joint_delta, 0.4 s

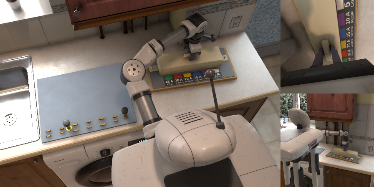R joints -13 108 91 84 72 91 27, 732 -289 91, 1 0 -100, -99 13 -1, 24. Torso joints 614. Base. Camera -58 200 1252, 49 -14 -86, -30 -95 -1

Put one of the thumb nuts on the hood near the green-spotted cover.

R473527474514475522481500 B500500500
